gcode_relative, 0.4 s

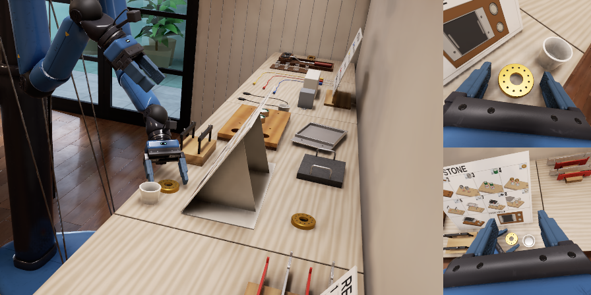R 497 -313 322, 77 6 -64, 7 -100 0, 70. L 524 -239 23, 48 -67 -56, -81 -58 0, 87. Base. Camera 905 -1293 603, -20 90 -38, 96 26 10

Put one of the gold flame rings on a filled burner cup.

T2 G91 G1 X0.6 Y-2.5 Z-2.1 A0.0 B0.0 C0.0 S46.8
